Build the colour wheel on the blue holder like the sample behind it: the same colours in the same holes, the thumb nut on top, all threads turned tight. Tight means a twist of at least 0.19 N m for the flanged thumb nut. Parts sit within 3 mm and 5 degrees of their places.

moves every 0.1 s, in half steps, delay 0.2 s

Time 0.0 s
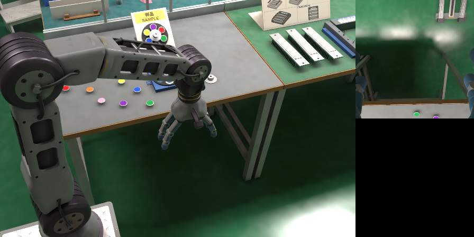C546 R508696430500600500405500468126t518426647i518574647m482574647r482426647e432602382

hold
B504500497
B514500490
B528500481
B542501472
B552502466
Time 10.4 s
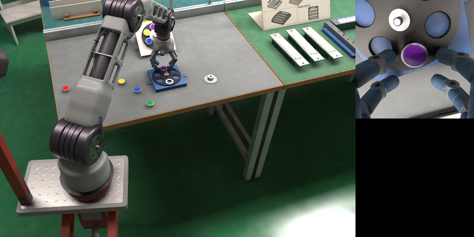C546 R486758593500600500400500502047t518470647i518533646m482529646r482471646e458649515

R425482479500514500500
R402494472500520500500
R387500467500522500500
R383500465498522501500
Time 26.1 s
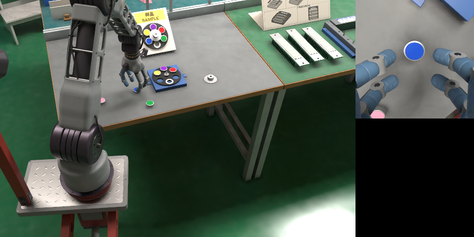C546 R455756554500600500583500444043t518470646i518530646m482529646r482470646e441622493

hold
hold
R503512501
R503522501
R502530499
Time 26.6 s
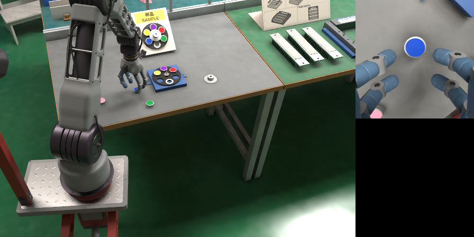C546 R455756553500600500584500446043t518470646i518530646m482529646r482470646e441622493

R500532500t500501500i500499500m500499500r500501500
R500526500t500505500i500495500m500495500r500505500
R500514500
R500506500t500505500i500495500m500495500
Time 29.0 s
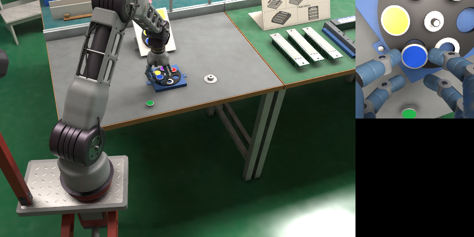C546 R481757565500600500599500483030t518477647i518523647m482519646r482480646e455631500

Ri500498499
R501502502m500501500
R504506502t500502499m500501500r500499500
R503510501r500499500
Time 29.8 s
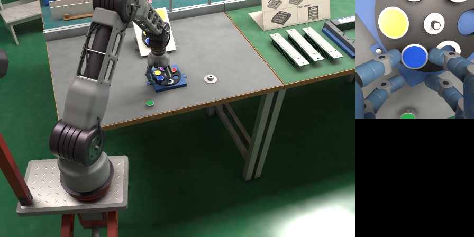C546 R481759566500600500599500483030t518477647i518523647m482520646r482479646e455632501

Ri500502500m500501500r500499500
Rt500498500i500502500m500502500r500498500
Rt500496500i500504500m500504500r500496500
Rt500492500i500507500m500508500r500493500
Rt500492499i500506500
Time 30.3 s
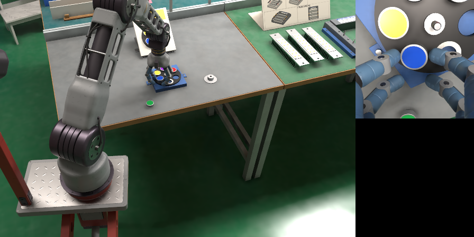C546 R481759566500600500599500483033t518476647i518525647m482521646r482478646e455632501

Rt500494499i500505500r500495500
R500498500t500499499i500504500m500503500
R499488498t500502500
R498476494500498500500i500501500
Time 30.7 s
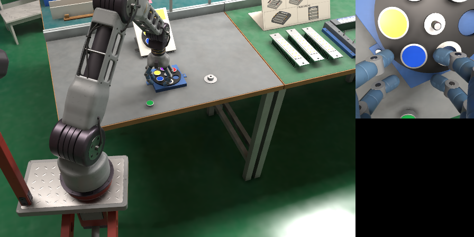C546 R481759566500600500599500483047t518467646i518531647m482528646r482471646e455632501

R494470471500488500500i500498500
R488474446500478500500i500497500
R483484428500470500500
R480498420498466501500
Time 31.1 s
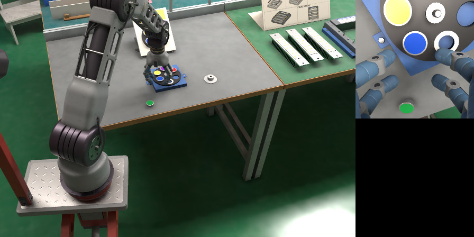C546 R480754561500600500599500489046t518470646i518532647m482530646r482470646e454629498

R481504417498466501500
R482506419500468500500
R485506427500470500500
R485508439498474501500
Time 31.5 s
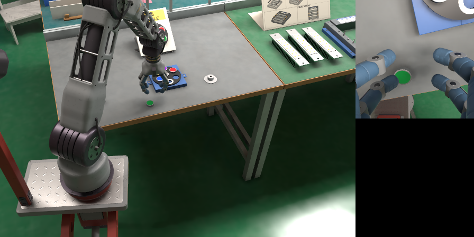C546 R477754544500600500599500514044t518470646i518530647m482530646r482470646e452621488

R488512455498482501500
R495512473500490500500
R497508488
hold
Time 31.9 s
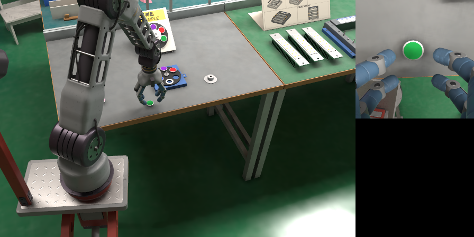C546 R474756532500600500595500531044t518470646i518530647m482530646r482470646e450617481

hold
hold
R503510501
R503522501
R502532499
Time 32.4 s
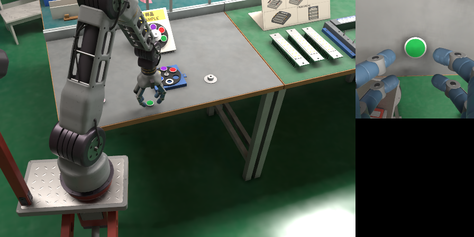C546 R474756531500600500595500531044t518470646i518530647m482530646r482470646e450617481

R502532499t500501500i500498500m500499500r500501500
R502524499t500504500i500495500m500496500r500505500
R500514500t500504500
R500506500t500504500i500495500m500496500
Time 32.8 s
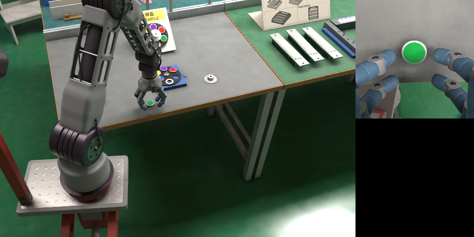C546 R474762531500600500595500531044t518470646i518530647m482530646r482470646e453620485

Rt500504500i500496500m500496500r500504500
R500500500t500504500m500496500r500504500
Ri500496499m500496499r500504499
R500498500t500506498i500490497m500492498r500509497
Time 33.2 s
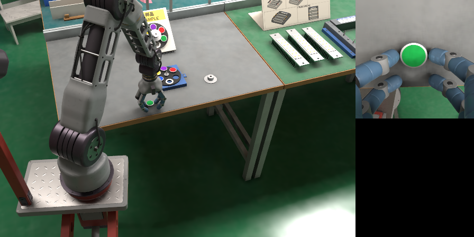C546 R474764531500600500595500531033t518475646i518524647m482525646r482475646e453621487

R500488500t500508497i500486495m500488496r500512496
R501474502500498500500t500508497i500487496m500490497
R506454510500494500500t500509497i500487496m500493498r500507498
R517442523500490500500t500508498i500488497m500498500r500502500
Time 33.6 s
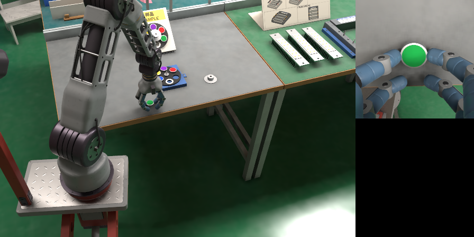C546 R474763531500600500595500531028t518477646i518522646m482517644r482484644e453620486

R533446545499480498500t500507498i500489497m500501501r500499501
R548458569497470499500t500506499i500491498m500503502r500497502
R557478583498464501500t500505499i500493499m500505502r500496502
R560492585500462500500t500504499i500495499m500506502r500495502
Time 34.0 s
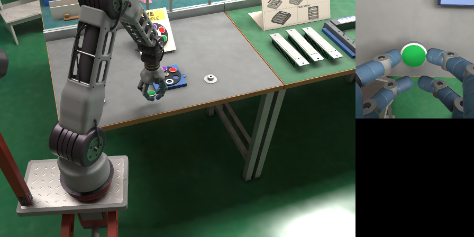C546 R478752536500600500592499540028t518477646i518521646m482511643r482489643e451617482

R562498587500460500500t500503499i500496499m500506501r500495501
R562500587502460499500t500502499i500497499m500505501r500495501
R559506583502462499500t500502500m500504501r500496501
R553514577500466500500t500503499i500496499m500501500r500498500
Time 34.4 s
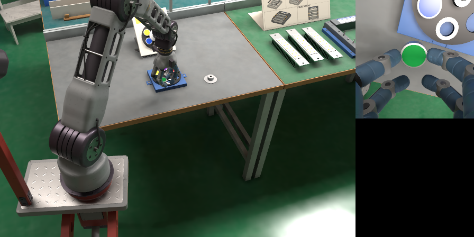C546 R491749555500600499577501564029t518477646i518522647m482517645r482484645e458625491

R540526560500474500500t500505499i500492498m500496499r500503499
R526534538502482499500t500506499r500504499
R513530518i500491498m500495499r500504499
R504522507502498499500i500492498m500498500
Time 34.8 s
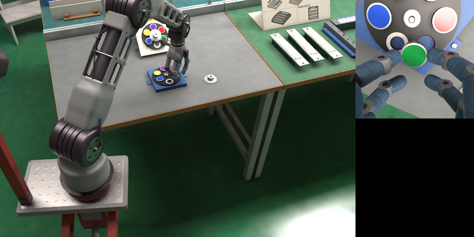C546 R502752571500600499559501581029t518477646i518522647m482519645r482482645e465638502

R501510502t500504498i500494498m500501500r500499500
Rt500503499i500496499m500503501r500497501
Rm500504501r500496501
Rt500502499i500497499m500504501
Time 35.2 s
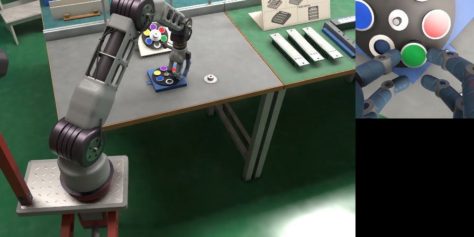C546 R504757573500600500555500583028t518477647i518522647m482516645r482485644e466641505

Rr500497501
R498504501
R500506500t500505499i500494499m500497500r500502500
R500508500t500507498i500490497m500494498r500506498
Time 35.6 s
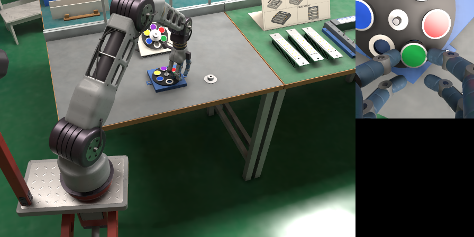C546 R504757573501600500556500583030t518477646i518522647m482520646r482481646e466641504

R500508500t500506499i500492498m500495499
R500508500t500501500i500497499m500501500r500499500
R500504500t500499500i500501500m500505501r500495501
Rt500499500r500494502
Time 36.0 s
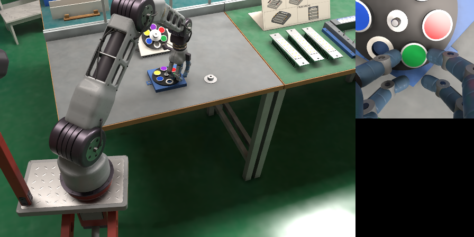C546 R503759574500600500556500583028t518477646i518522647m482515645r482485644e467642505

Rt500499500i500502500m500504501r500496501
Rt500499499i500502500m500503500r500497500
Rt500496499i500504500m500504500r500496500
Rt500494500i500508500m500507500r500492500
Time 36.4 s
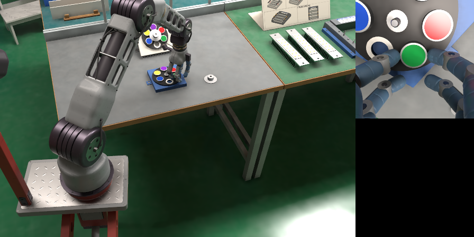C546 R503759574500600500556500583032t518475647i518523647m482521646r482480646e467642505

Rt500496501i500508500m500507501r500492501
Ri500507500
R500490500500498500500m500503501
R504476500500494500500m500502500
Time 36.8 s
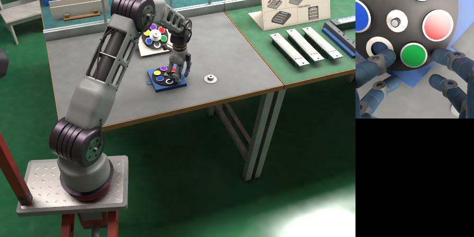C546 R503759574500600500556500583044t518470647i518530647m482527646r482472646e467642505

R527472505500474500500i500499500
R553478509500446500500t500502500i500499500m500499500r500501500
R574488513498426501500t500505500i500496500m500496500r500504500
R582496514498416501500i500495500
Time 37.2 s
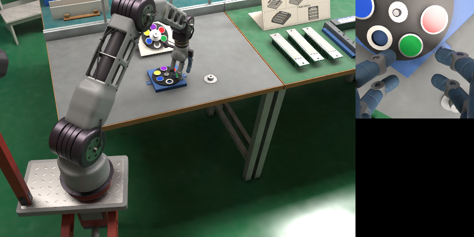C546 R507754574501600500543500590046t518470647i518532646m482529646r482471647e467641504

R587502514500410500500i500495500
R587502514502410499500i500499500m500499500
R580506514500418500500i500497500
R569508511500428500500
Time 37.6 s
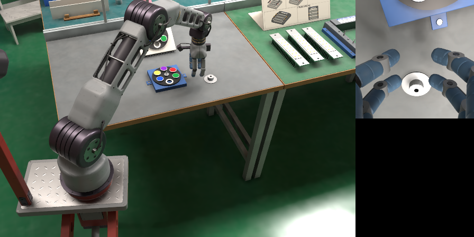C546 R525753577500600500481500598036t518475647i518527646m482526646r482475647e476650506

R550510509500446500500
R532510506500466500500
R515508505502482499500
R506504501
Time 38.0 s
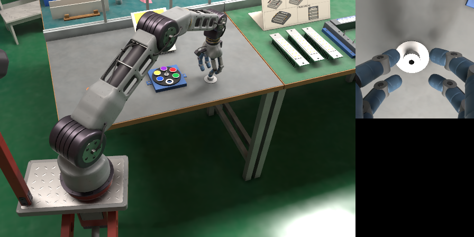C546 R538755579500600499438500578034t518475647i518525646m482526646r482475647e484661508

hold
hold
R499508498t500502500i500499500m500499500r500501500
R498520497t500505500i500496500m500496500r500504500
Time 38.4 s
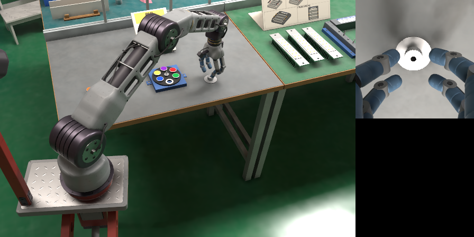C546 R540756580500600500434500575034t518475647i518525646m482526646r482475647e486663508

R500528496t500506500i500495500m500495500r500505500
R501528497t500506500r500505500
R499522498t500506500i500495500m500495500r500505500
R499514498t500506500i500495500m500495500r500505500
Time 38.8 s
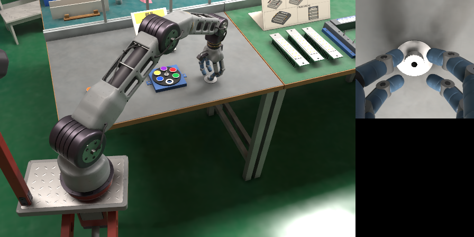C546 R540760579500600500434500575025t518480647i518521646m482522646r482478647e486664508

R500506500t500506500m500495500r500505500
Rt500506500i500495500m500495500r500505500
Rt500506500i500495500m500495500r500505500
Rt500506500i500495500m500495500r500505500
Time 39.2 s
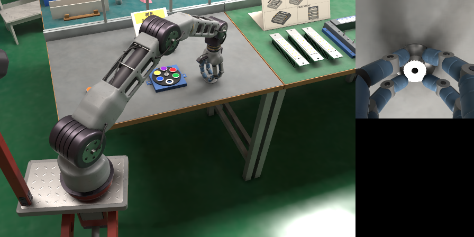C546 R539763579500600500434500575013t518488647i518517646m482517646r482484647e486665509

Rt500506500i500495500m500495500r500505500
Ri500495500m500495500r500505500
R500498500i500495500m500495500r500505500
R500488500i500495500m500495500r500505500
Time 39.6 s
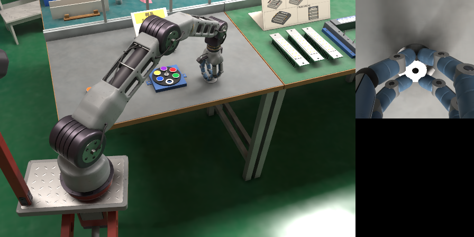C546 R539763579500600500434500575000t518495647i518511647m482511647r482489647e486665509

R496474500500496500500i500494500m500494500r500505500
R479460501500480500500t500505497i500493497m500493497r500506497
R461452501498460501500t500507496i500490495m500490495r500510495
R439458501498438501500t500509495i500488494m500489494r500512494
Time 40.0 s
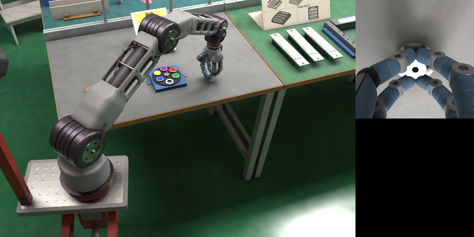C546 R539759579500600500432500573000t519495648i518508648m482508648r482493648e486664508

R423474499500422500500t500511494i500484491m500484491r500517491
R413484498500414500500i500485492r500515492
R412490499498412501500m500487493r500513493
R412494499498410501500i500486493m500487494
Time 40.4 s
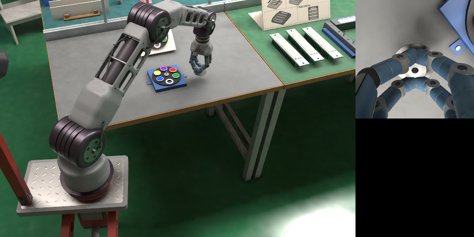C546 R525752579500600500405500532000t520499645i518504645m482503645r482497645e478653507

R412494499500410500500
R412492499500410500500
R415494499500410500500
R426498499498422501500
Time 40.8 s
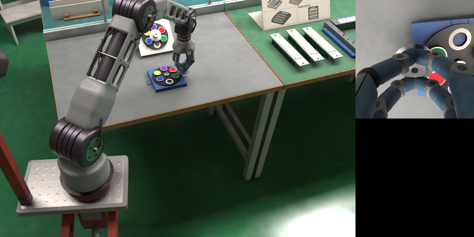C546 R505750578500600500406500466000t520499645i518505645m482503645r482497645e468643505

R442500498498438501500
R464504499501460502500
R481504500501480502500
R493504500
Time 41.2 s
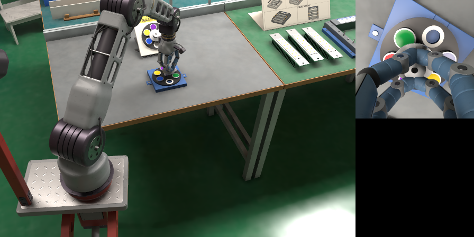C546 R491750578501600500437500423000t520499645i518505645m482503645r482497645e459638505

R498502501500498500500
hold
hold
R499500498
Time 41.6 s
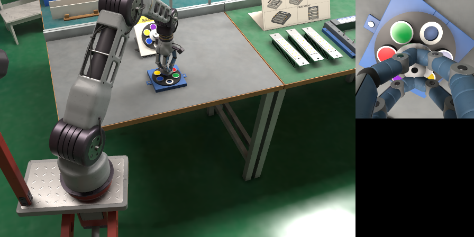C546 R489751578500600500441500419000t520499645i518505646m482503645r482496645e458637505

R499502498
R499506498
R500508500
R500510500
R500510500
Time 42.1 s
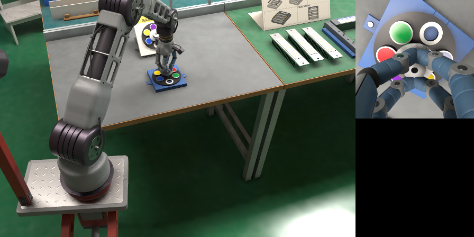C546 R489751578500600500441500419000t520499645i518505646m482503645r482496645e458637505

R500510500
R500506500500508500500
R500504500500550500500
R500502500500594500500
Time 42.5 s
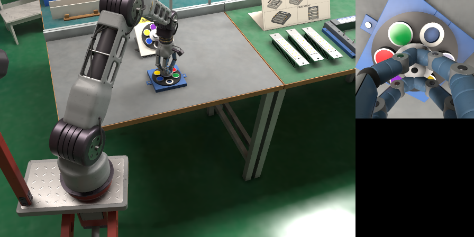C546 R489753578500600500441500419000t520499645i518505646m482503645r482496645e458638506

R500502500500616500500
R500502500500620500500
R500502500500620500500
R500502500500620500500
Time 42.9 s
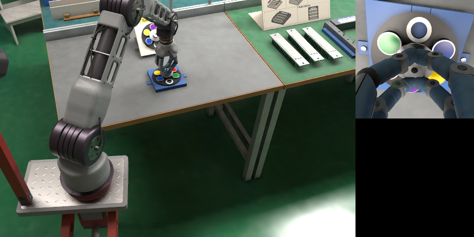C546 R489754578500600500406500465000t520498645i518505645m482503645r482497645e459639506

R500502500500620500500
R500502500500620500500
R500502500500620500500
R500502500500620500500
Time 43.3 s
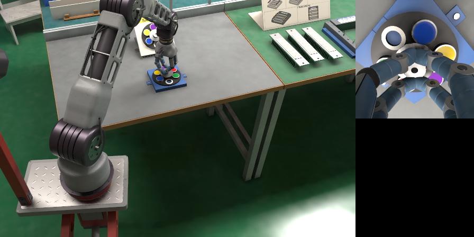C546 R489754578500600500414500551000t520498645i518504645m482503645r482498645e459639506

R500500500500620500500
R502500499500620500500
R500502500500620500500
R500500500500620500500
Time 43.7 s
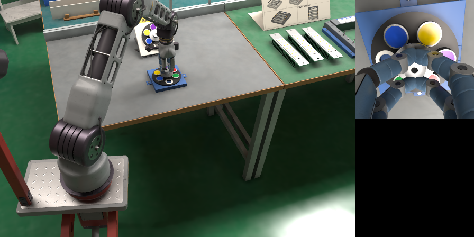C546 R489754578500600500487500599000t520497646i518505645m482503645r482498645e459639506

R500500500500620500500
R500500500500620500500
R500500500502620499500
R500500500502620499500
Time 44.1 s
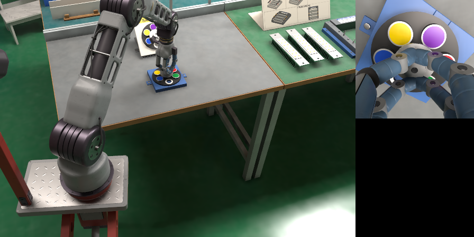C546 R489754578500600500569500572000t520497646i518504645m482504645r482498645e459639506

R500500500500620500500
R500500500500620500500t498513495
R500500500500620500500
R500500500500620500500
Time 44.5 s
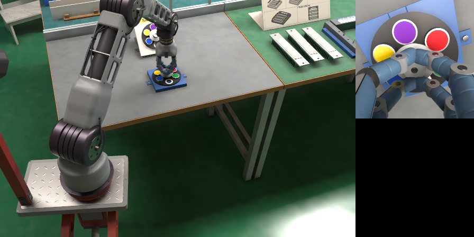C546 R489754578500600500600500491000t520497646i518505645m482504645r482498645e459638506

R500500500500620500500t499509495i500487494m500489494r500511495
R500502500500618500500t499508496i500488495m500491496r500509496
R500502500498618501500t498513493i500484492m500487493r500513493
R501500502498612501500m500486493
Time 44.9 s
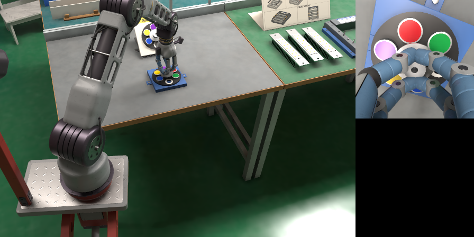C546 R489754578500600500555500416000t520497647i518506646m482504645r482498645e458638505

R500502500500572500500
hold
R500500500
hold
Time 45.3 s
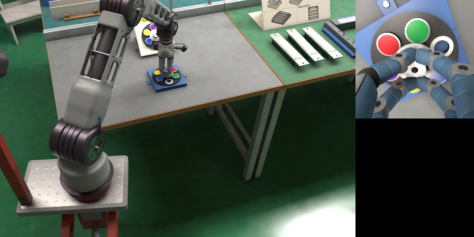C546 R489754578500600500484500401000t520496647i518506646m482505646r482499645e459638506

Rr500512494
R500502500t499514494m500486493
Rt499508496i500490495m500492496r500505497
Rt499496498i500502498m500504499r500493500
Rt499487500i500509500m500512501r500485502
Ri500510501m500514502r500484502
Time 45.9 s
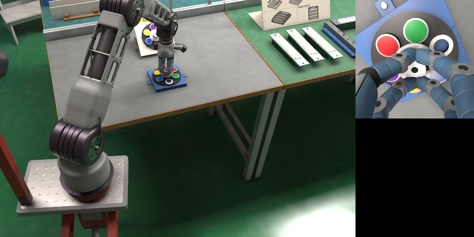C546 R489754578500600500483500402000t520496647i518507646m482505646r482498645e458638506

Rt499490501i500511502m500513502r500485502
Rt499496500i500506501m500505501r500493501
Ri500502500m500501500r500499500
hold
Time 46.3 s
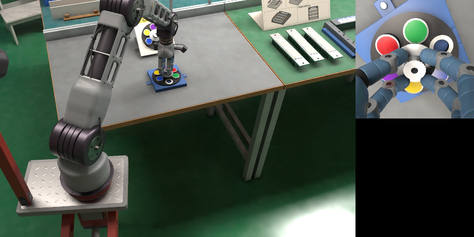C546 R489754578500600500483500402016t519484647i518516646m482517647r482484646e459639506

Rt500501500
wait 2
R500500500500492500500
R500500500500452500500
R500500500500406500500
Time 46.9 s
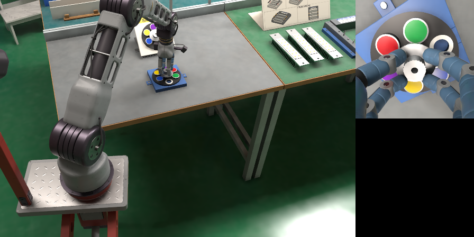C546 R489754578500600500483500401018t518483647i518518647m482518647r482482646e459639506

R500500500500384500500
R500500500500382500500
R500500500500382500500
R500500500500380500500
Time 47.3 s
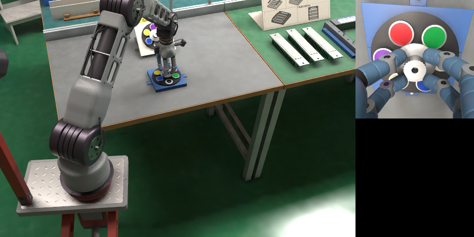C546 R489754578500600500550500413018t518483647i518518647m482518647r482482646e459639506

R500500500500380500500
R500500500500380500500
R500500500500380500500
R500500500500380500500
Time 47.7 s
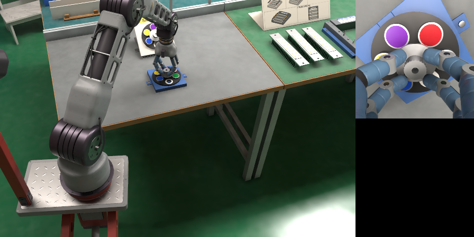C546 R489754578500600500599500485018t518483647i518518647m482518647r482482646e459639506

R500500500500380500500
R500500500500382500500
R500500500500382500500
R500500500500380500500
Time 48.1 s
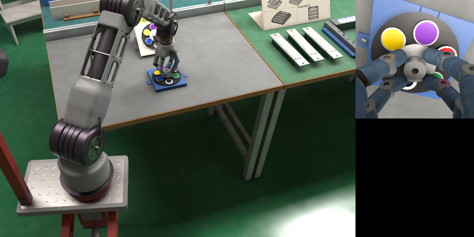C546 R489754578500600500574500568018t518483647i518518647m482518647r482482646e458639506

R500500500500380500500
R500500500500380500500
R502500499500380500500
R502500499500382500500
